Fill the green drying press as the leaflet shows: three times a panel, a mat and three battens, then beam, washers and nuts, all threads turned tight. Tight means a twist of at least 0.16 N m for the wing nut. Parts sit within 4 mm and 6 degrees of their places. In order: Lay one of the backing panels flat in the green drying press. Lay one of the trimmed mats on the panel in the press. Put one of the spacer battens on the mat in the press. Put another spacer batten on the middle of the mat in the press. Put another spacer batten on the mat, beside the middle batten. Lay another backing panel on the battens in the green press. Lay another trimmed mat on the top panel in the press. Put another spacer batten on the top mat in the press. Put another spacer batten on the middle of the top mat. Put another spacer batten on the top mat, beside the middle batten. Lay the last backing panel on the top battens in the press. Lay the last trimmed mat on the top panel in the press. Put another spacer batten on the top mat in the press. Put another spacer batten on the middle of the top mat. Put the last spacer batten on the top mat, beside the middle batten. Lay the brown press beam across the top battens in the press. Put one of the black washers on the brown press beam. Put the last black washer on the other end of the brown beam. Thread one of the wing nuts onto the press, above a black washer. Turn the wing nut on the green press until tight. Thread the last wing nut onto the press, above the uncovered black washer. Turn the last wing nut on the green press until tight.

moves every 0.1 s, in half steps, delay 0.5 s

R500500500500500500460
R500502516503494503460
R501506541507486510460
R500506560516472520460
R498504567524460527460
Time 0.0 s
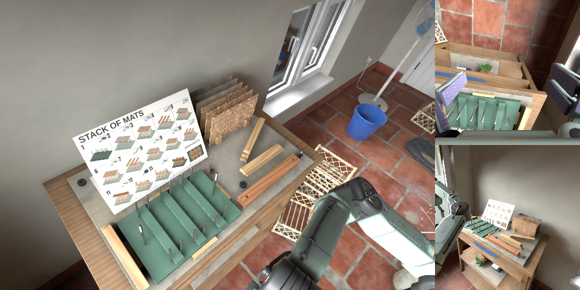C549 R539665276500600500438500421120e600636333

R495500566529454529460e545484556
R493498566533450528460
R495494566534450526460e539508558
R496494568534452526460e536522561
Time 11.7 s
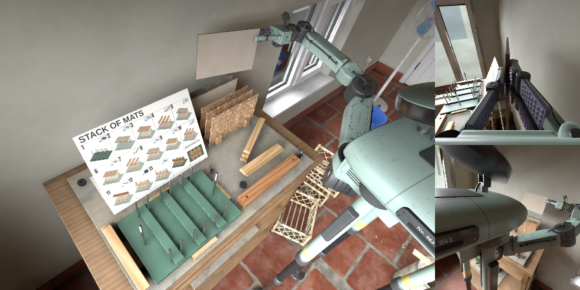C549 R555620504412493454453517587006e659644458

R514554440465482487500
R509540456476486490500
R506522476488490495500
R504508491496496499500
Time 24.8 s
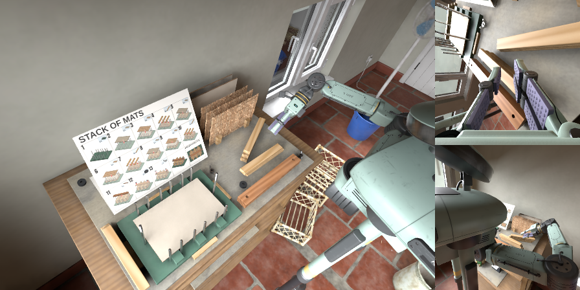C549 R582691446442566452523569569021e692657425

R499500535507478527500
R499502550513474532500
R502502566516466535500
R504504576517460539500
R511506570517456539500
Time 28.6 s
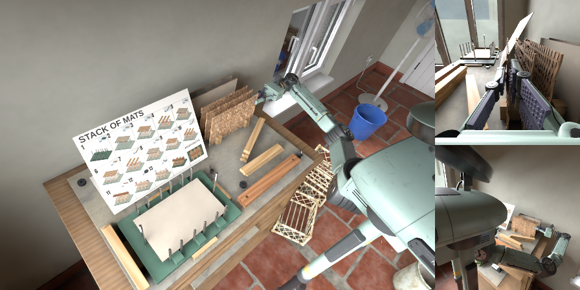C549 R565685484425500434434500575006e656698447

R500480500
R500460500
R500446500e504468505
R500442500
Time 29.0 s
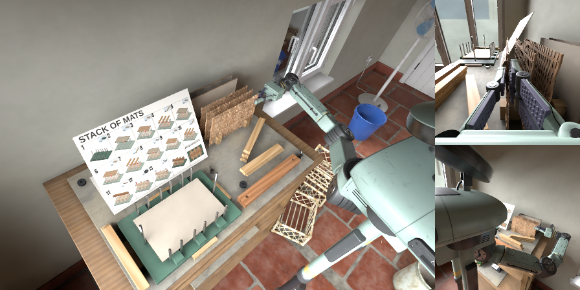C549 R564685484425500434434500575005e656698447

R500452500
R500466500
R500482500
hold
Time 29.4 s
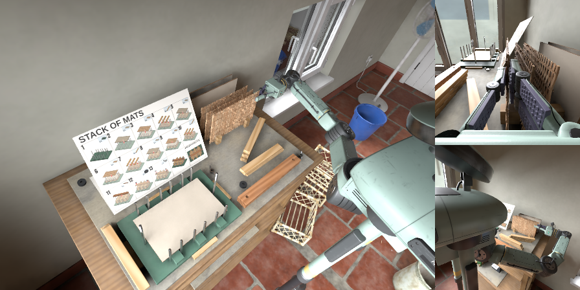C549 R564677484425500433433500575005e656693448

hold
hold
hold
R502490491492500494500
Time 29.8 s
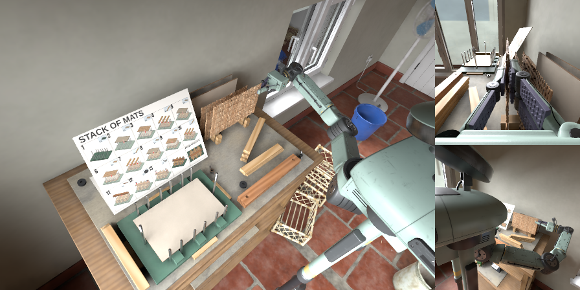C549 R564670484425500434434500575005e656690449

R501478483482502486500
R501472473466506476500
R501474465454510469500e560486477
R500476454449514466500
R499476444447516467500
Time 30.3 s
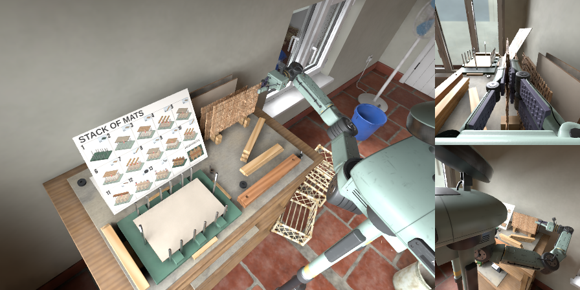C549 R565669482425499434434505575005e657689449

R498474432445514467500
R498472426445512467500
R496468420445510467500e570452452
R496464410443508468500e565442451
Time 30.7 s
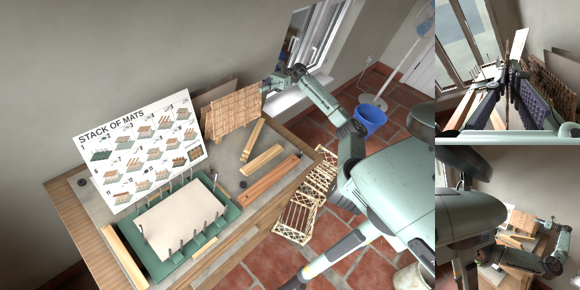C549 R564663474419496441446544571005e669687444

R496472410450506470500e553438452
R497480414457504471500
R498488432470502473500
R498498457483500482500
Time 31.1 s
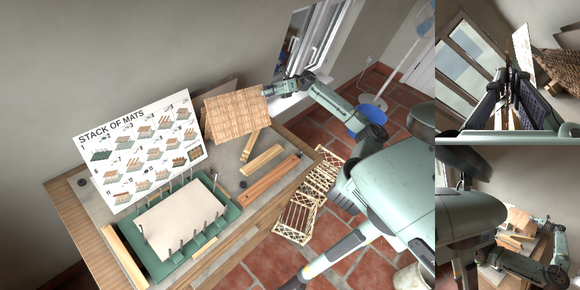C549 R563657457413495451467581549005e685680434

R500500477491498490500
hold
hold
hold
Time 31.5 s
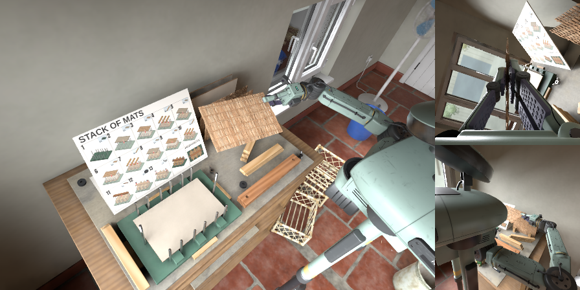C549 R563653442411499455485595526005e695667424

B500501501
B501505506
B502513515
B503522526
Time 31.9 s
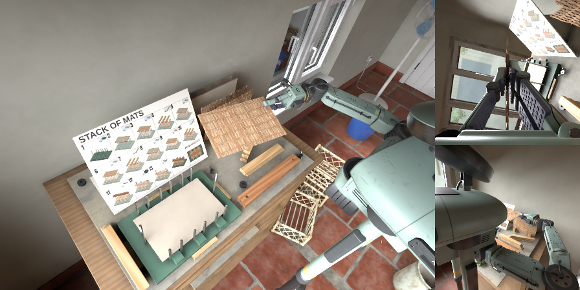C549 R563653439411501454490597522005e695664423

B504529535
B505534541
B505536543
B505536543
B504533541
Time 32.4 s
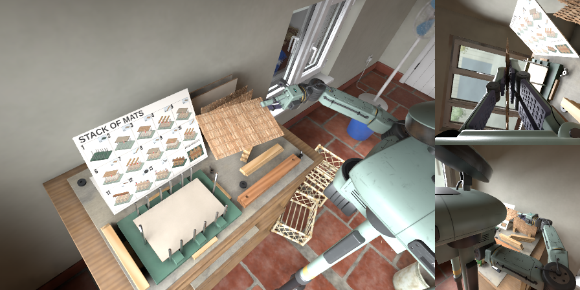C549 R553653434413501450488597522005e686664423

B503528535
B503521527
B502513516
R502500501
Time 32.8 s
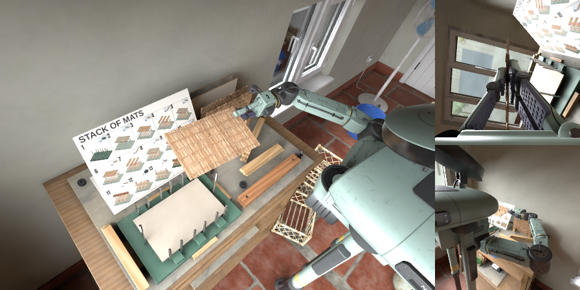C549 R527653417419501441486597521005e657664421

hold
hold
hold
hold
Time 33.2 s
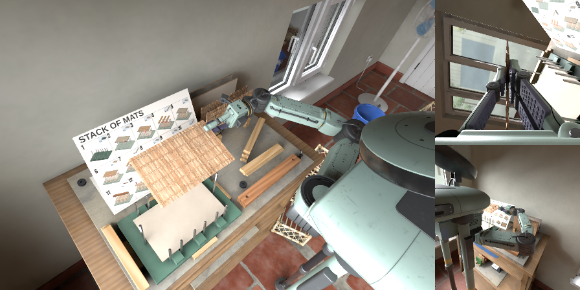C549 R507653400426501433484597519005e639664418

hold
hold
R503508481497500490500
R507518459494500479500
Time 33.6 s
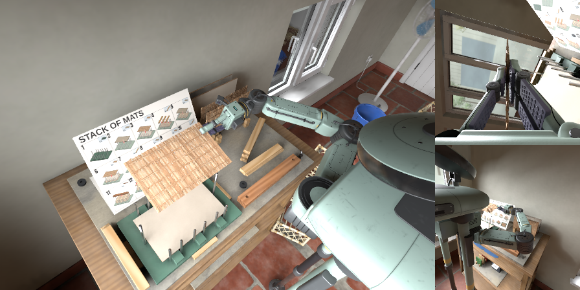C549 R507653400426501433484597519005e639664418

R509524442493502469500
R508530433494504462500
R506530446495504468500
R504524468497502480500
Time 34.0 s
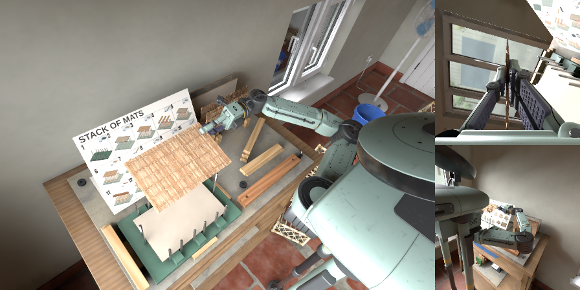C549 R507654397426504433489598518005e640663417

R501514487497500490500
hold
R500500500
hold
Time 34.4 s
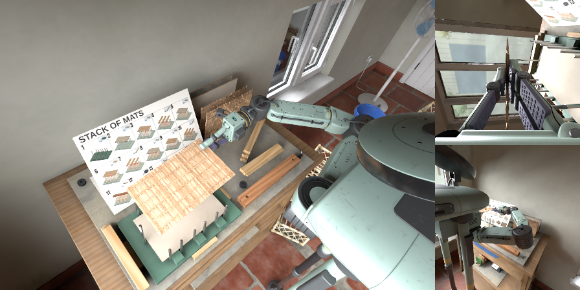C549 R509660385426518435511598514005e643649411

R500504500
R500520500
R500540500
R500556500e502522508
R500562500500502500500e502524508
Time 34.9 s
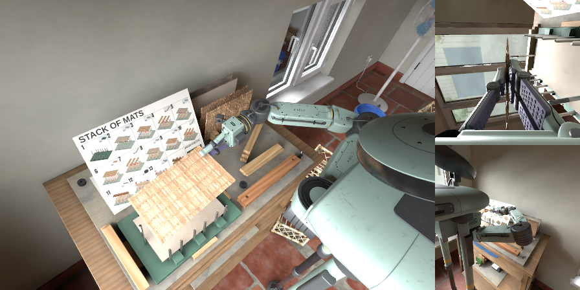C549 R509662384427520434515598513005e643647410

R500566500e501530510
R500568500e497530511
R500568500e499530511
R500564500e499532511
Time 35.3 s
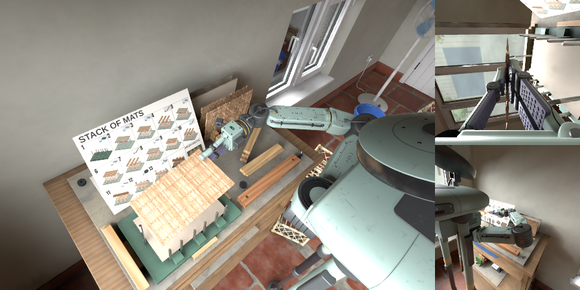C549 R509671384427520435515598513005e643651411

R500554500e498526509
R500542500e493514506
R500530500e497510505
R500522500
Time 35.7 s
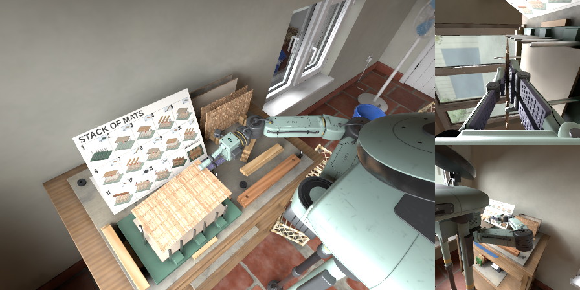C549 R509684384427519435515598513005e643658414

hold
R500504500
hold
hold
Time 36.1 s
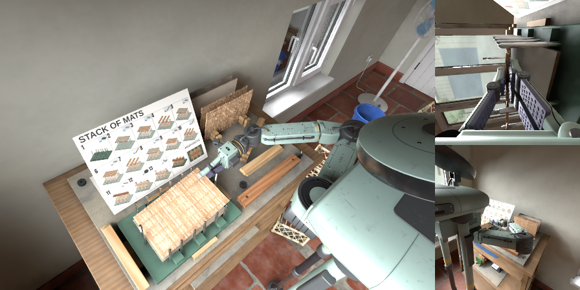C549 R509694384427520435515598513005e642663415

R500500500500500500523
hold
hold
hold
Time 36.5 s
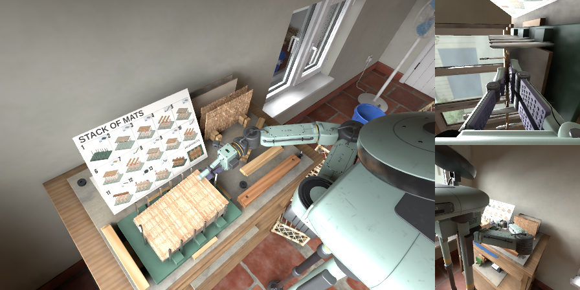C549 R509695384427520435515598513005e642664416

hold
hold
Re502514499
Re508540500
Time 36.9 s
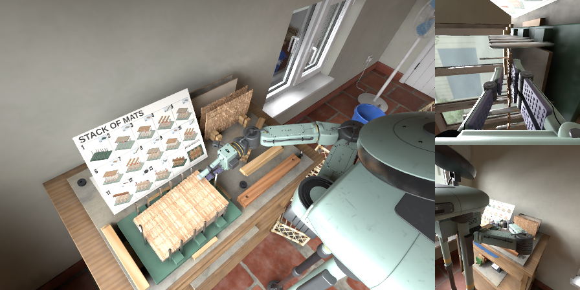C549 R509695384427520435515598513020e642664416

Re510560499
Re508566498
R501500502
hold
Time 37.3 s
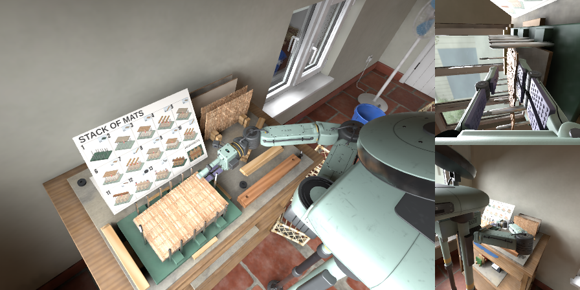C549 R509695384427520435515598513029e642665416

hold
R500504500505500496500
R501510502515500486500
R502514501521500478500e491506507
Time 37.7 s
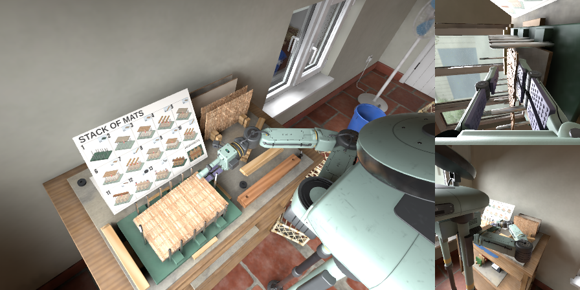C549 R509695384427520435515598513029e643676415

R502516501520500476500e493536510
R501518504519500478500
R502518501517500481500
R502514501517500481500
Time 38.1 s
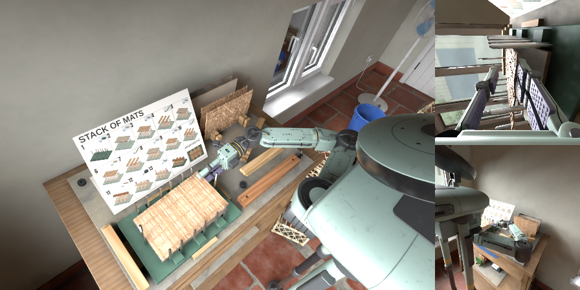C549 R509696384428527436520596518029e643670416

R502508501521500478500
R503504503519500478500
R505506505
R509510510
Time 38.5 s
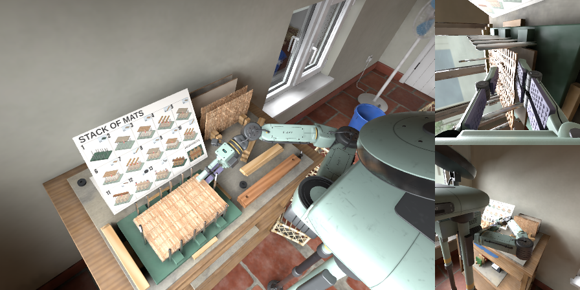C549 R509700384434547441535588532029e640669417

R511512511
R511508509
R508504506
R503500503
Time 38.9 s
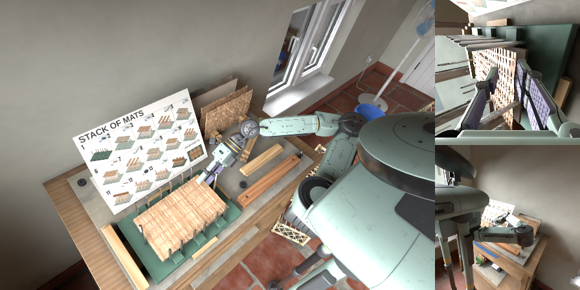C549 R510702385441562448546579541029e636654417

R494498493
R489498489
hold
R505496505
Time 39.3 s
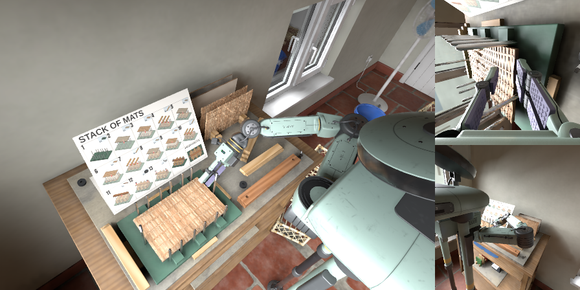C549 R512703387441561448545579541029e638656416

R524490520
R536480532502498499500
R539470535504496501500
R531472531509486502500
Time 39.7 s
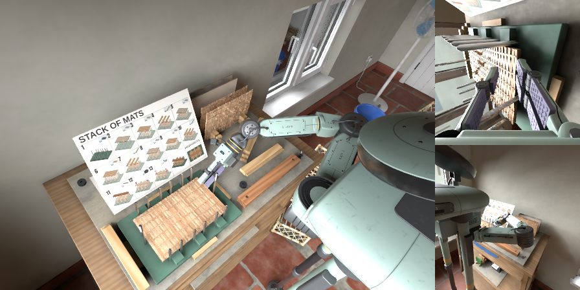C549 R511703386441561448546579541029e637655417

R520488521519470503500
R517500522528458505521
R526500532533450505500
R537496542535448505500
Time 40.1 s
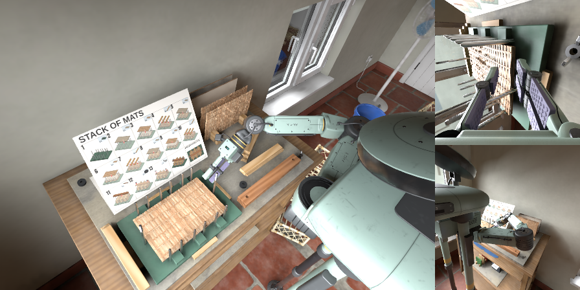C549 R517699391441562448545578543029e643657413

R543496548535450505500
R547496556535446505500
R550496561534446503500
R551498565534448503500
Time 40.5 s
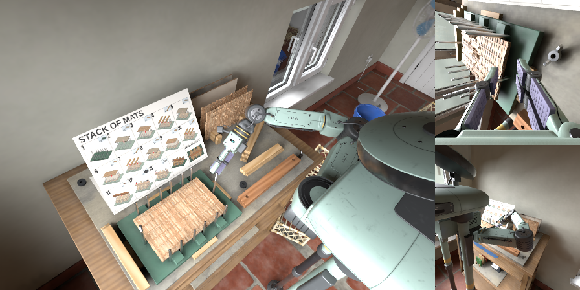C549 R523697397454570446526569567034e640659416

R555500570534446503500
R555504572534446501500e496496501
R558504575534446501500e499494498
R559502577534446501500e507480490
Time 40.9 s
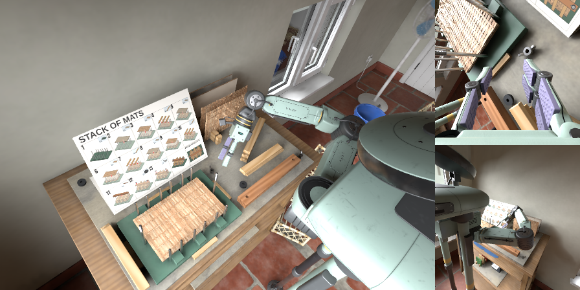C549 R532696409471582450494550586050e637659418

R559500577534446501500e512464482
R559498577533446499500e516470481
R559496579533444499500e518466476
R556496574529446500500e520472476
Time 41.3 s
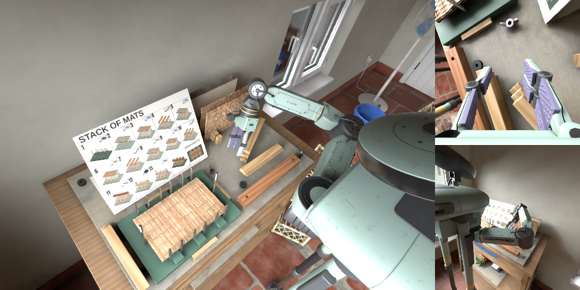C549 R546696427488593466453525585050e636659418

R549500565527452499500
R540508555522460498500
R526520534516474498500
R514520519510486499500
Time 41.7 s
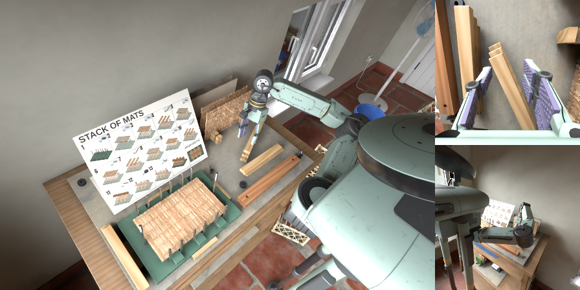C549 R557696442497599483425508566050e640653414

R504512507
hold
hold
hold
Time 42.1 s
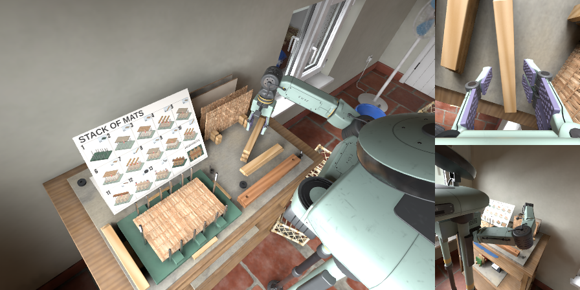C549 R566698453500600499409500541050e644653411

R497514497500498500500
R496530495
R497536497
R500530500500500500460
R500516500500500500460
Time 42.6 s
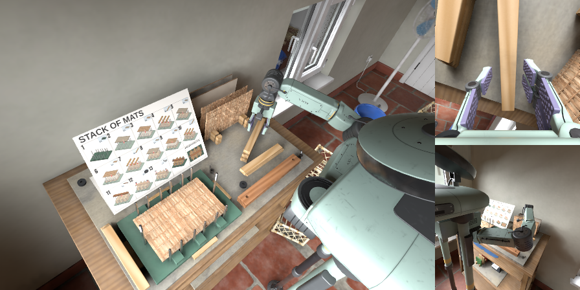C549 R566699454500600500409500540050e644654411

R500506500500500500460
R500500500500500500460
R500500500500500500461
hold
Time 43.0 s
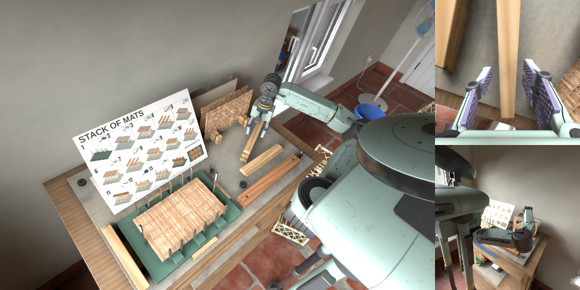C549 R566705453500600500408500540050e645657412

hold
hold
hold
hold
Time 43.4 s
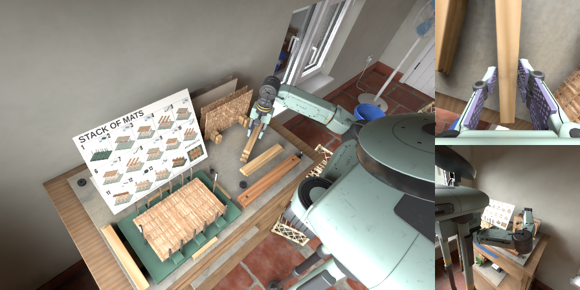C549 R566706453500600500408500539030e645658412

R500494500
R500472500
R497450497
R480442481498496501500
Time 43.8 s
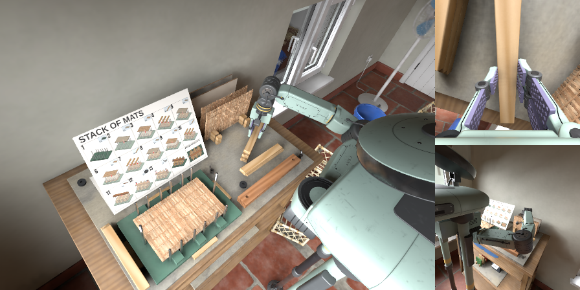C549 R566706453500600500408500539029e645658412

R462446461498492501500
R444452441496488499500
R430454426491482498500
R423450418489478499500
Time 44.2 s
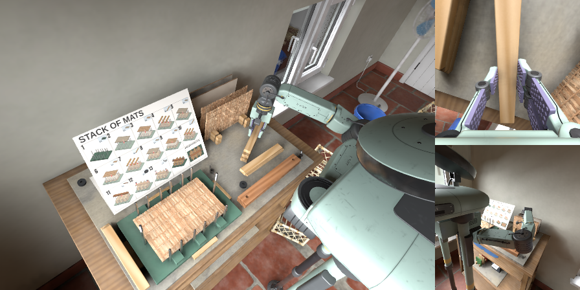C549 R566702453500600500408500540029e644655411

R426446419489478499500
R427444416489476499500
R425444417487476499500e429464520
R425448417487474499500e426464516
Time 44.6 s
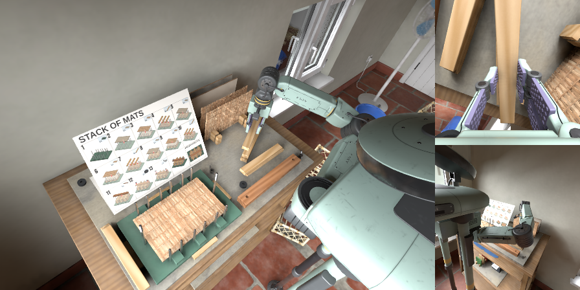C549 R556691443500600498406501533029e637648414

R427454416490474501500e421468516
R424460413494472502500e416472513
R424470413496470501500e411476510
R420482408496468501500e407478507
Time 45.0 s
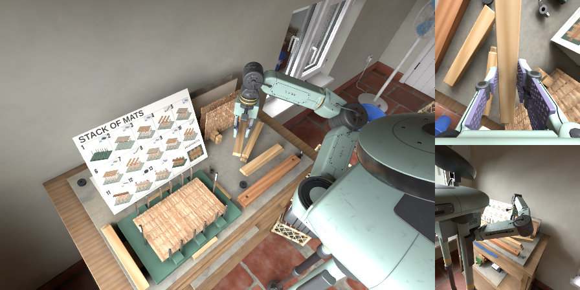C549 R540679425502600491401504516029e623641419

R423494409499470502500e405480502
R425504409501470504500e394506509
R426512406503470503500e388518506
R428518406505470505500
